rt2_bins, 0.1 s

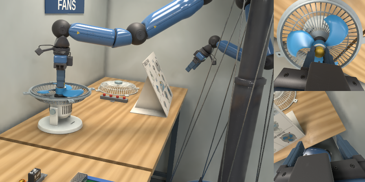R 335 -150 1026, 54 14 -83, 25 -97 0, 94. L 339 784 1042, 0 0 -100, -80 61 0, 26. Base. Camera -726 1434 1376, 67 -69 -27, -70 -71 8

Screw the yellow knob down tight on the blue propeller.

0 128 128 128 128 128 128 0 128 128 128 128 128 90 215 128 128 128
